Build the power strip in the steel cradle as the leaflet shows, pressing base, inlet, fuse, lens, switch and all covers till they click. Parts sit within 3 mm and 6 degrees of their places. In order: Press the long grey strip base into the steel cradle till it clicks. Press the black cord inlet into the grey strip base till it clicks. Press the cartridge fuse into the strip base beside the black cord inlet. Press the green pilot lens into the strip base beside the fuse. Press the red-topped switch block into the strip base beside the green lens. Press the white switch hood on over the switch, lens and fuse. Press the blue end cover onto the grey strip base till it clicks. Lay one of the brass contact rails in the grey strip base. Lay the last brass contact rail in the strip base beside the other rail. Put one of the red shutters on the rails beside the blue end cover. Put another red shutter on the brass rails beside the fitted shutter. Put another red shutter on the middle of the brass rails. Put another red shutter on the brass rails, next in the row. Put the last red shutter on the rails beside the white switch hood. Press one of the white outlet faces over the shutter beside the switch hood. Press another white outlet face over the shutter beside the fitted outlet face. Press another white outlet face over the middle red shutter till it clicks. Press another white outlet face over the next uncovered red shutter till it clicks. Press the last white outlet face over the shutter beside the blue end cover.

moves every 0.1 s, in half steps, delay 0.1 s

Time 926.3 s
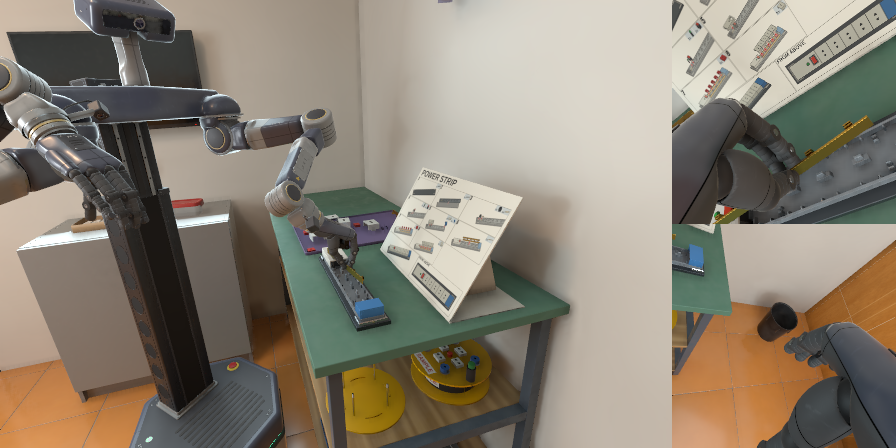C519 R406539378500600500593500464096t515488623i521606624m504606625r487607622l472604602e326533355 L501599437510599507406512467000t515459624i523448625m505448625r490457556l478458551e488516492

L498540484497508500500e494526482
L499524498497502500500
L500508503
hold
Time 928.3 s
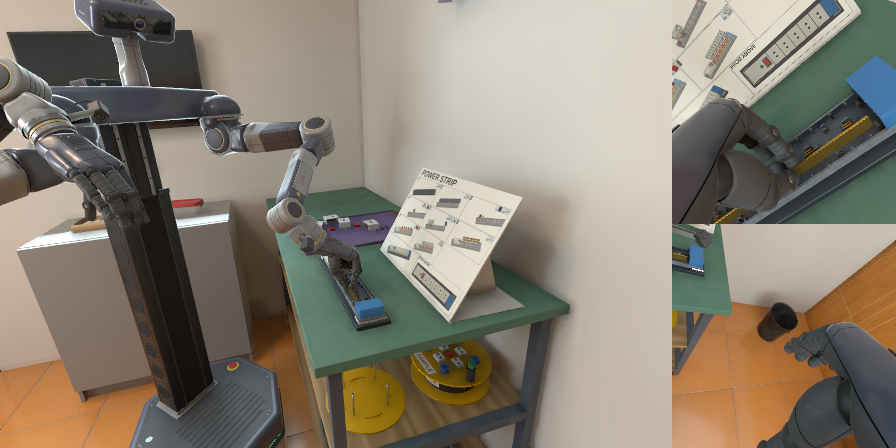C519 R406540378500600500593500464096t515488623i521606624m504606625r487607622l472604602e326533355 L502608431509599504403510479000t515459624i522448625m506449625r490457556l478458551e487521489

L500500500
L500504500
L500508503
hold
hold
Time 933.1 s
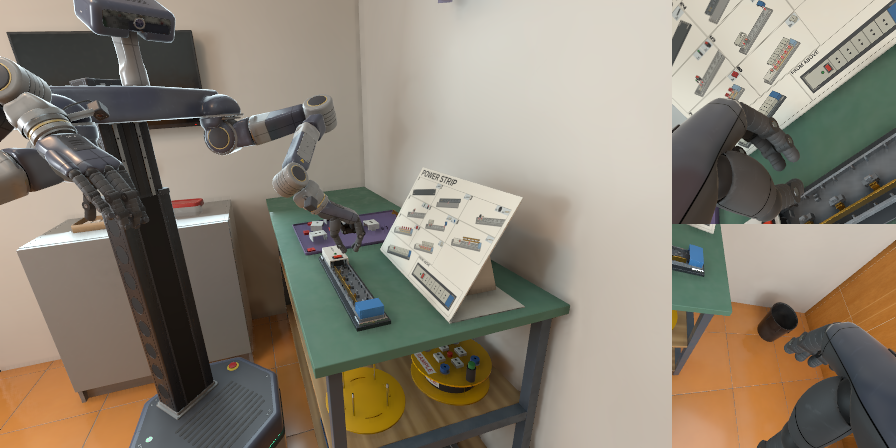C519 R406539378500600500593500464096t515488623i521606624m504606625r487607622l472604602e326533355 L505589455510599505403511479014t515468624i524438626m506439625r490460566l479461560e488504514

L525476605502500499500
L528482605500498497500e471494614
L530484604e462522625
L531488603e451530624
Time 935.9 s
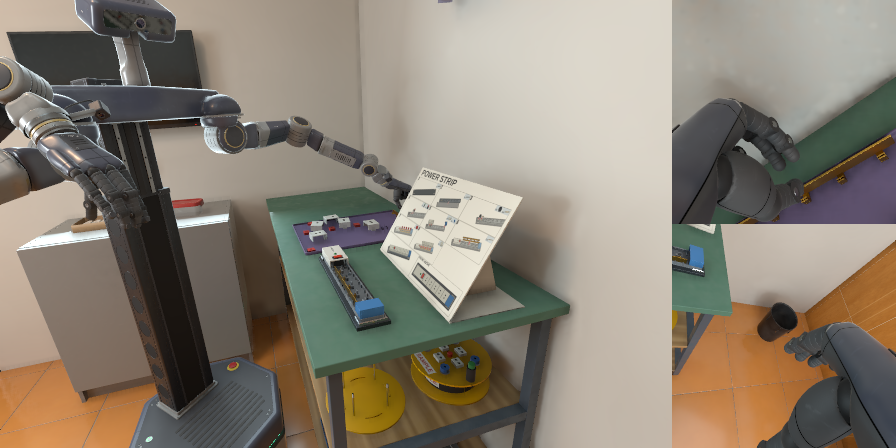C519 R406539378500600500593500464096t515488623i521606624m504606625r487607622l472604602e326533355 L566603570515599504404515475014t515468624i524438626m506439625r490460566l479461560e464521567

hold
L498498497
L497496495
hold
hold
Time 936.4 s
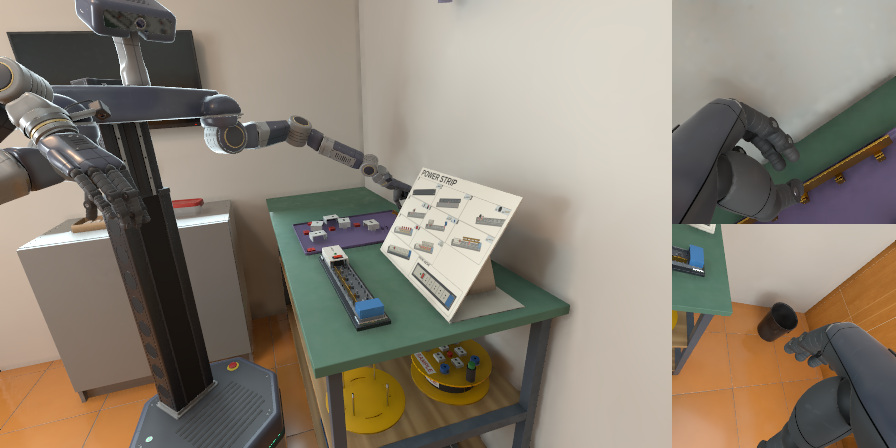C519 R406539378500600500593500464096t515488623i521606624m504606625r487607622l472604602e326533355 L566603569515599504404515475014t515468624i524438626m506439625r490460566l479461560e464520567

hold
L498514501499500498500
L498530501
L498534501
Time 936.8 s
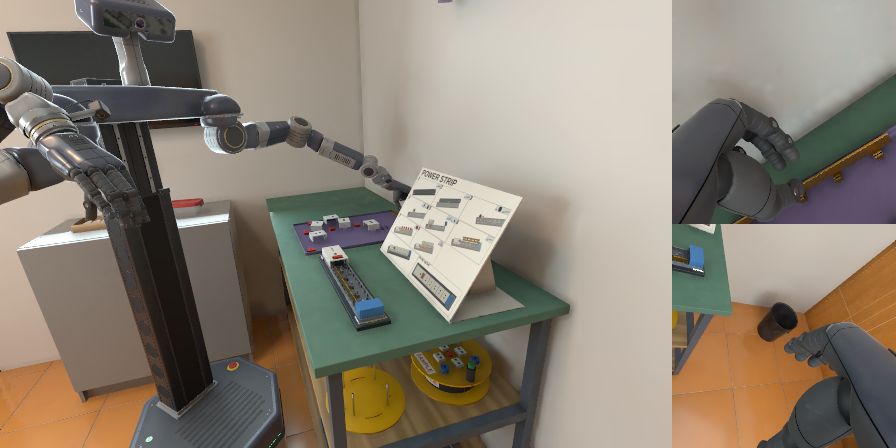C519 R406539378500600500593500464096t515488623i521606624m504606625r487607622l472604602e326533355 L566606569515599504404516475014t515468624i524438626m506439625r490460566l479461560e464523566

L499528498
L499522498
L497514500
L498506501
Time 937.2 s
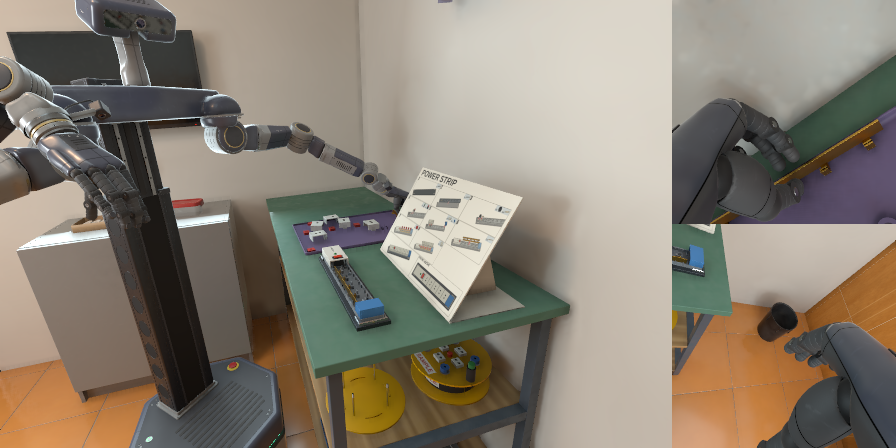C519 R406539378500600500593500464096t515488623i521606624m504606625r487607622l472604602e326533355 L566611569515599504404516475014t515468624i524438626m506439625r490460566l479461560e465526565

hold
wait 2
Lt500496500i500506500m500504500
hold
Lt500496500i500506499m500505500
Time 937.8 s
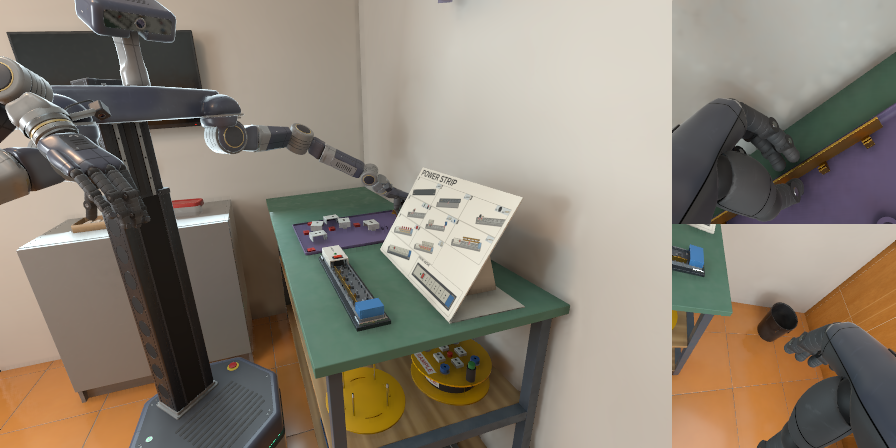C519 R406539378500600500593500464096t515488623i521606624m504606625r487607622l472604602e326533355 L566612569515599504404516475013t515467624i524439626m506439625r490460566l479461560e465527565

Lt500496500i500507499m500505500
Lt500496500m500505500
Lt500496500i500503500m501500500
L496498498498500501500t500498500i499501500m500501499
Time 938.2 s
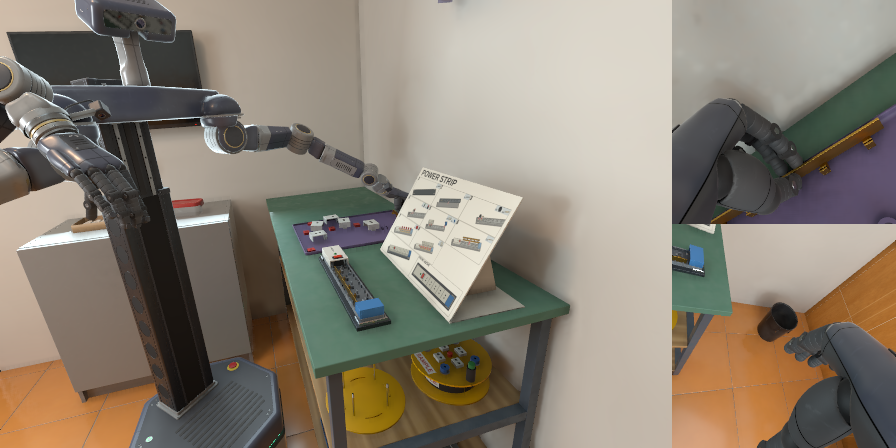C519 R406539378500600500593500464096t515488623i521606624m504606625r487607622l472604602e326533355 L566612569515599504404516475001t515462625i525447626m506444626r490460566l479461560e465527565

Lt501486495i497507497m499508496r500500499l500500498
L497500500t503473487i495515493m498516492r500500497l500500497
Lt505464478i495520489m498520488l501500497
L497494500t506466480i496520490m500517490r500500497l501499497
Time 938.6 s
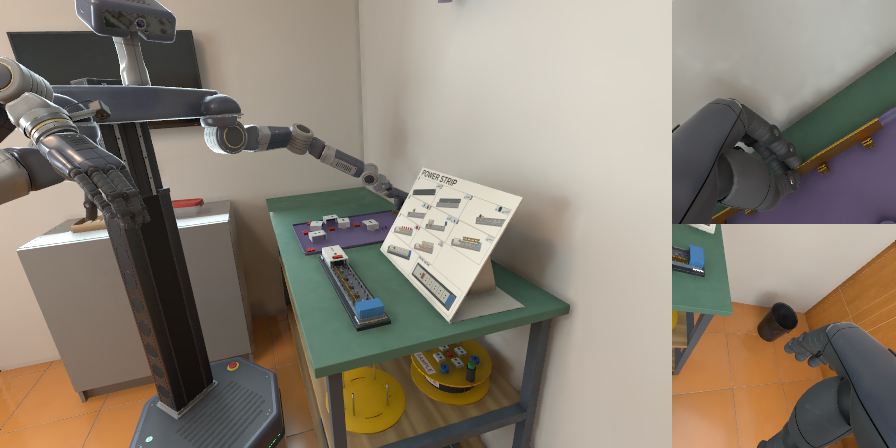C519 R406539378500600500593500464096t515488623i521606624m504606625r487607622l472604602e326533355 L566612569515599503404515475000t515459624i523447625m504446625r490460565l479461558e465527565

L497488500t506466480i497521490r500500497
L490486497t505467481l500500498
L477492495r500500497l500500498e486490515
L474500494e482496516
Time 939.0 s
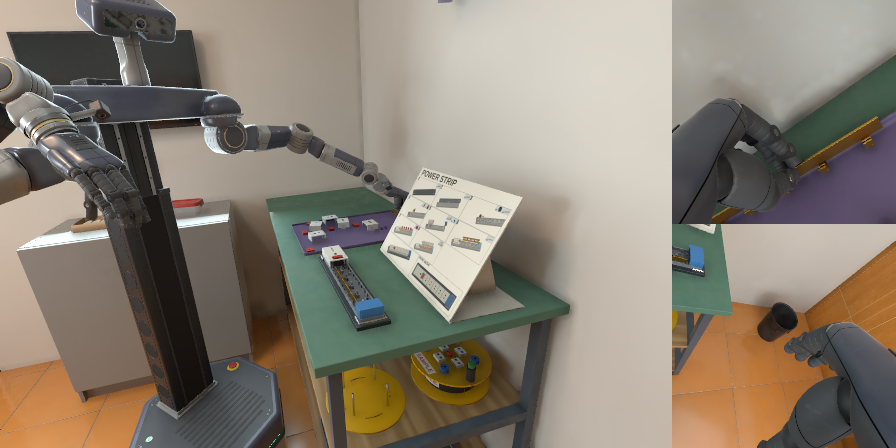C519 R406539378500600500593500464096t515488623i521606624m504606625r487607622l472604602e326533355 L565610569515599503404515475000t516458623i523447626m507447625r490460561l479460555e463526567

L486504498r500499497l500499498
L496504498
L499502498
Lr500499498l500499498
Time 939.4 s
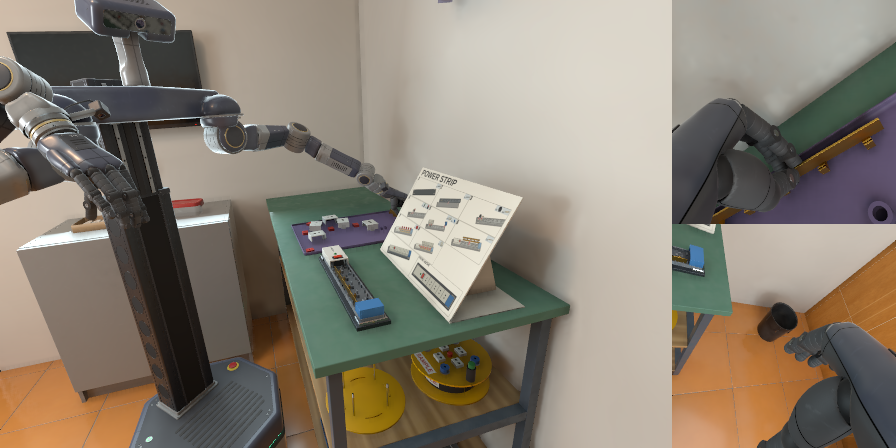C519 R406539378500600500593500464096t515488623i521606624m504606625r487607622l472604602e326533355 L562611568515599503404515475000t516458623i523447626m507447625r490459558l478460553e462526568

hold
hold
Lt502482492i498511495m498509495
Lt500499500i500501500m500501500r500500501l500501501
Lt500501500i500498500m500499500
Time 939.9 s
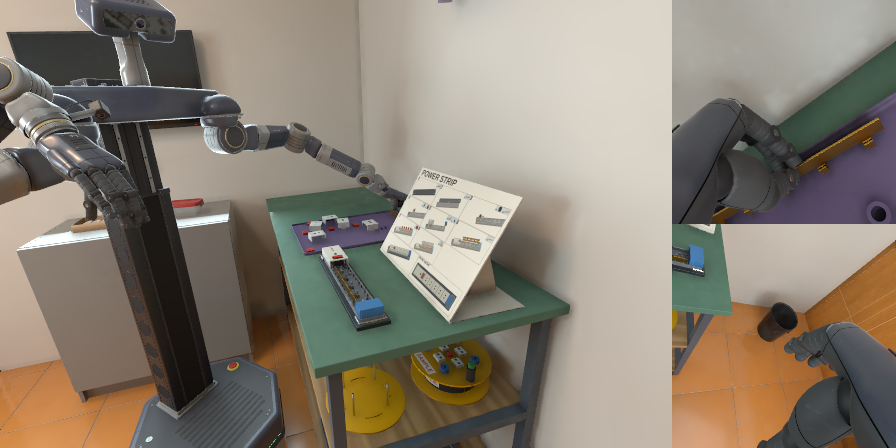C519 R406539378500600500593500464096t515488623i521606624m504606625r487607622l472604602e326533355 L562612568515599503404515475000t516458623i524447626m507447625r490458556l478459551e462526568

Lt500502500i499497500m501497500
Lt500503499i500496499m500496499
Lt500506500i500493500m500494500r500501502l501500502
Lt500506500i500494500r500500504
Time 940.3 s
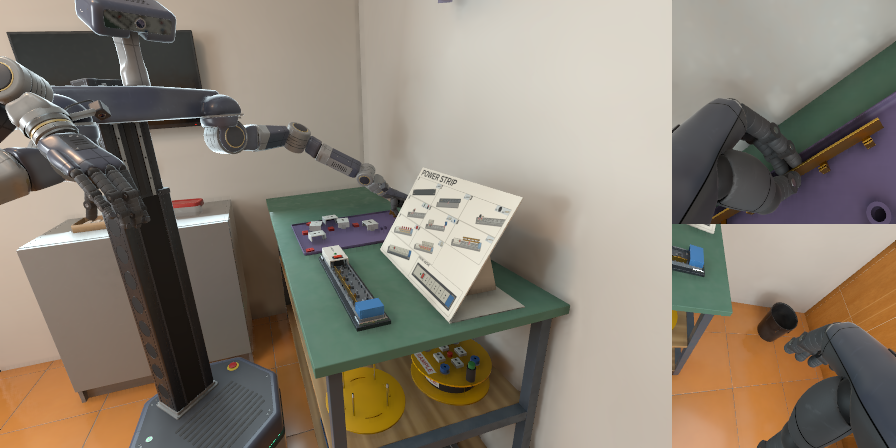C519 R406539378500600500593500464096t515488623i521606624m504606625r487607622l472604602e326533355 L562612568515599503404515475002t516461624i524444625m507444625r490458557l478459552e462526568

Lt499505501m499497501r500501503l501501505
Li500499500l500501503
Lr500500502l500500503
L498500501r500500502l500500502
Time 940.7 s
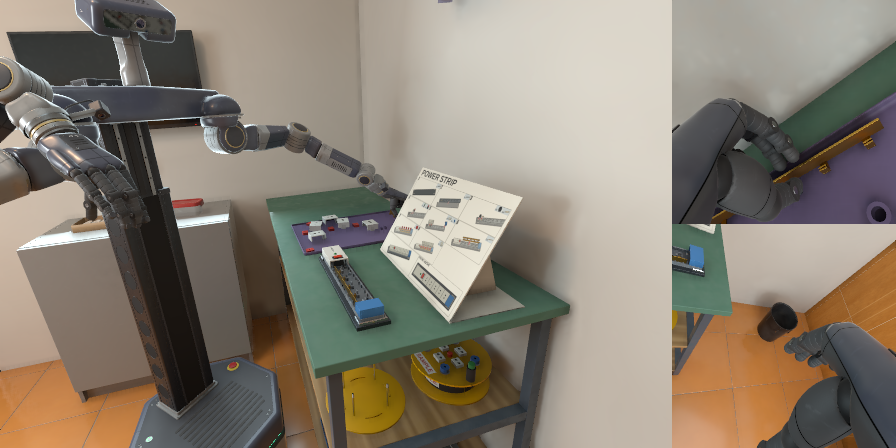C519 R406539378500600500593500464096t515488623i521606624m504606625r487607622l472604602e326533355 L562611568515599503404515475014t515467624i524438625m507439625r491459561l479460556e462526568

L498502501
L499502498r500500502l500500502
hold
L497502500r500500502l500500501
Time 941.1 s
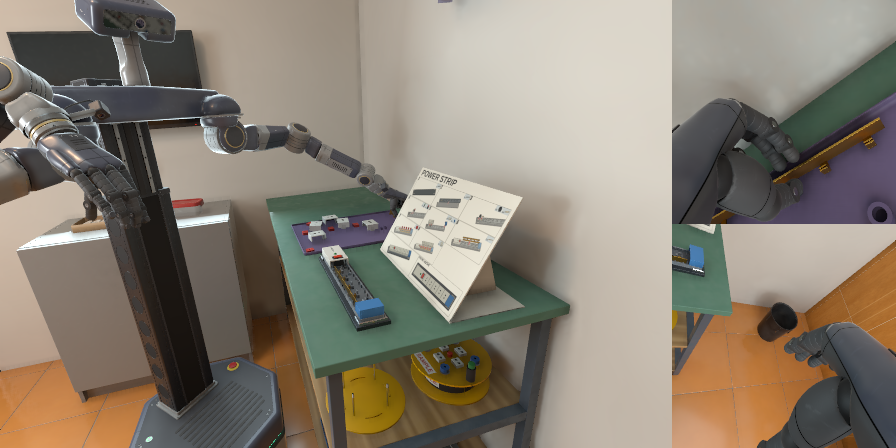C519 R406539378500600500593500464096t515488623i521606624m504606625r487607622l472604602e326533355 L563612568515599503404515475014t515468624i524439625m506439626r490459564l478460559e462526568

L497502500r499500502
L497502500500498500500
hold
hold
hold
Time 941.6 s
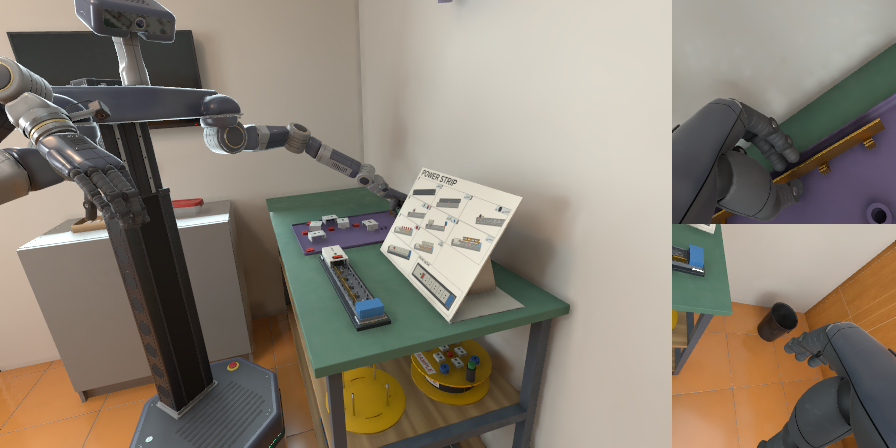C519 R406539378500600500593500464096t515488623i521606624m504606625r487607622l472604602e326533355 L563612568515599503405516474014t515468624i524439625m506439626r490459565l478460559e462527568

L497502500500502500500
L497502500500504500500
hold
hold
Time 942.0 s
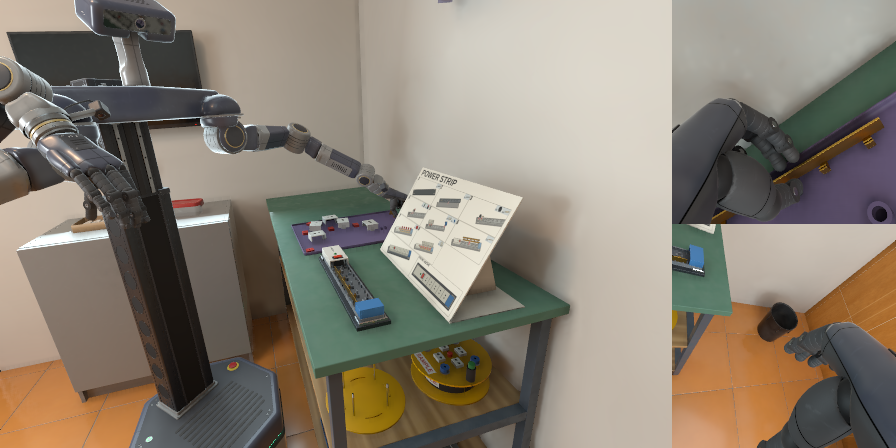C519 R406539378500600500593500464096t515488623i521606624m504606625r487607622l472604602e326533355 L563612568516599503404516476014t515468624i524439625m506439626r490459565l478460559e462527568

hold
Lt500495500i500505500m500506500
hold
Lt500495500i500506500m500506500
Lt500495500i500507499m500506499
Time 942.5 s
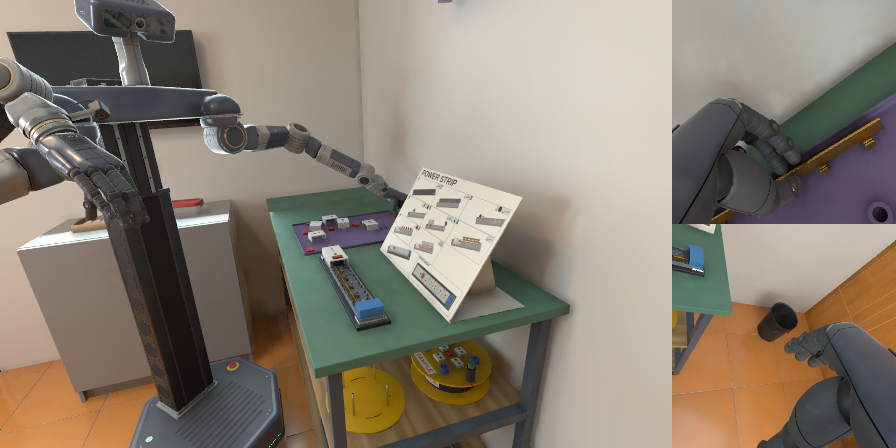C519 R406539378500600500593500464096t515488623i521606624m504606625r487607622l472604602e326533355 L563612568516599503404516476006t515464624i524442626m506444626r490459565l478460559e462527568

Lt500496500i500506500m500505500
Lt500496500i500505500
L497486500t501492497i499503498m500504497
L496468498t503477490i497510495m499510493r500500498l501500498
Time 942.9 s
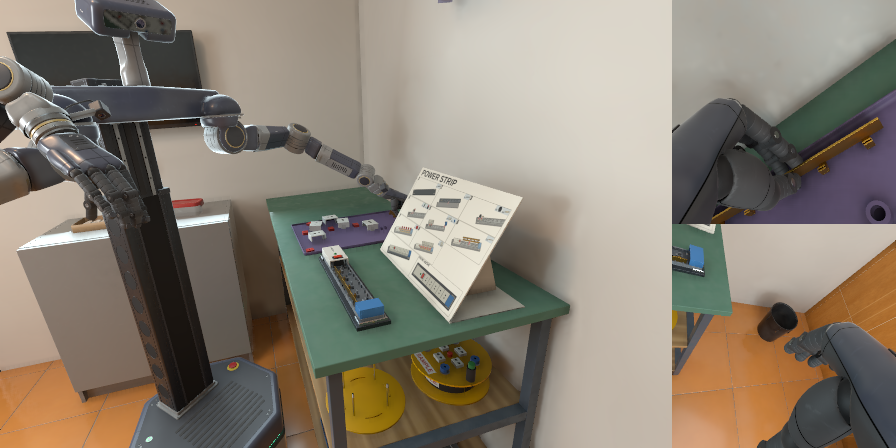C519 R406539378500600500593500464096t515488623i521606624m504606625r487607622l472604602e326533355 L562612568515599503404515476000t515462625i524447626m507447626r490459565l478460559e462527568

L483456497t505465480i496515491m498516489r500500497
L461456491t506463479i495517491m498518489l501500497
L457466489i494518491m498519489r500500497
Li492514493m498520488r500500497l501500498
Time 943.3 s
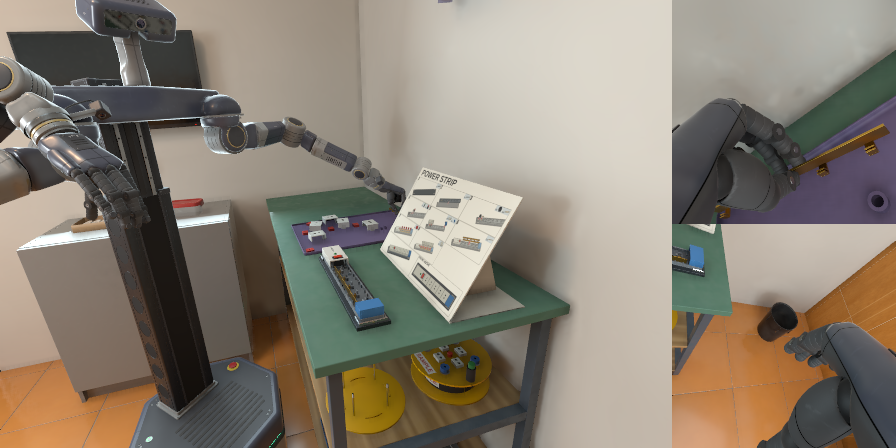C519 R406539378500600500593500464096t515488623i521606624m504606625r487607622l472604602e326533355 L557603567515599503404516476000t515459624i527450624m506447625r490460562l479460556e456520573

L494496499t506463479i493515493l500500498
Lt507464479i495517491r500499497l500500498
hold
L497498500i497520490m499518489r500499497l500499498
